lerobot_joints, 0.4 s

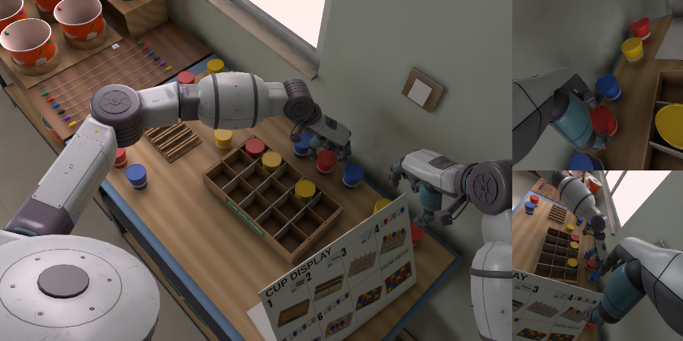R joints 140 73 -78 105 112 -80 -14, 653 -359 390, 0 0 -100, 64 77 0, 48, tips 22 11 153, 22 104 155, 8 55 93. L joints 124 15 -97 67 102 -47 -16, 894 -133 78, 1 0 -100, -45 89 0, 35, tips 21 -19 153, 22 -96 155, 9 -54 93. Torso joints 332. Camera 112 -285 1169, 49 24 -84, 48 -88 2
{"right_j1.pos": 140.3, "right_j2.pos": 73.3, "right_j3.pos": -77.9, "right_j4.pos": 104.8, "right_j5.pos": 112.1, "right_j6.pos": -79.6, "right_j7.pos": -13.9, "right_grip.pos": 41, "right_thumb_x.pos": 21.8, "right_thumb_y.pos": 10.6, "right_thumb_z.pos": 153.4, "right_index_x.pos": 21.8, "right_index_y.pos": 104.3, "right_index_z.pos": 154.6, "right_middle_x.pos": 8.5, "right_middle_y.pos": 54.6, "right_middle_z.pos": 92.5, "left_j1.pos": 123.6, "left_j2.pos": 15.2, "left_j3.pos": -97.4, "left_j4.pos": 67.2, "left_j5.pos": 102.2, "left_j6.pos": -46.9, "left_j7.pos": -15.9, "left_grip.pos": 30, "left_thumb_x.pos": 21.4, "left_thumb_y.pos": -19.5, "left_thumb_z.pos": 153.0, "left_index_x.pos": 21.7, "left_index_y.pos": -96.1, "left_index_z.pos": 154.7, "left_middle_x.pos": 8.7, "left_middle_y.pos": -54.5, "left_middle_z.pos": 92.7, "t1.pos": 332.4}

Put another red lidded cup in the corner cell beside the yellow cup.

{"right_j1.pos": 140.4, "right_j2.pos": 73.3, "right_j3.pos": -77.9, "right_j4.pos": 104.8, "right_j5.pos": 112.1, "right_j6.pos": -79.6, "right_j7.pos": -13.9, "right_grip.pos": 41, "right_thumb_x.pos": 21.8, "right_thumb_y.pos": 11.0, "right_thumb_z.pos": 153.4, "right_index_x.pos": 21.9, "right_index_y.pos": 104.6, "right_index_z.pos": 154.6, "right_middle_x.pos": 8.5, "right_middle_y.pos": 54.6, "right_middle_z.pos": 92.4, "left_j1.pos": 124.4, "left_j2.pos": 15.4, "left_j3.pos": -97.0, "left_j4.pos": 67.7, "left_j5.pos": 102.2, "left_j6.pos": -47.6, "left_j7.pos": -15.4, "left_grip.pos": 15, "left_thumb_x.pos": 21.3, "left_thumb_y.pos": -24.8, "left_thumb_z.pos": 152.1, "left_index_x.pos": 21.6, "left_index_y.pos": -89.6, "left_index_z.pos": 153.8, "left_middle_x.pos": 8.7, "left_middle_y.pos": -53.5, "left_middle_z.pos": 88.7, "t1.pos": 332.4}
